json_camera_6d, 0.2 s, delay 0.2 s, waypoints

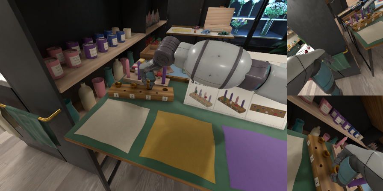R 27 -67 699, 9 70 71, -56 -56 61, 20, tips 21 37 152, 30 75 154, 5 79 154. L -582 121 325, 0 80 60, -7 60 -80, 119, tips 21 13 152, 30 -130 154, 6 -130 154. Base. Head 4 37. Camera 446, 0 -80 -60
{"right": {"position": [0.027, -0.067, 0.699], "rotation": [-0.824, 0.452, -0.341, -0.559, -0.559, 0.612], "gripper": 0.020, "thumb": [0.021, 0.037, 0.152], "index": [0.030, 0.075, 0.154], "middle": [0.005, 0.079, 0.154]}, "left": {"position": [-0.582, 0.121, 0.325], "rotation": [0.998, 0.041, -0.056, -0.069, 0.601, -0.796], "gripper": 0.119, "thumb": [0.021, 0.013, 0.152], "index": [0.030, -0.130, 0.154], "middle": [0.006, -0.130, 0.154]}, "base": [0.000, 0.000, 0.000], "head": [0.069, 0.647]}

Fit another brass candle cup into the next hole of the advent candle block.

{"right": {"position": [0.027, -0.064, 0.699], "rotation": [-0.824, 0.452, -0.341, -0.559, -0.559, 0.612], "gripper": 0.005, "thumb": [0.021, 0.050, 0.149], "index": [0.030, 0.068, 0.152], "middle": [0.006, 0.073, 0.152]}, "left": {"position": [-0.582, 0.121, 0.324], "rotation": [0.998, 0.042, -0.056, -0.070, 0.601, -0.796], "gripper": 0.119, "thumb": [0.021, 0.013, 0.152], "index": [0.030, -0.130, 0.154], "middle": [0.006, -0.130, 0.154]}, "base": [0.000, 0.000, 0.000], "head": [0.070, 0.646]}
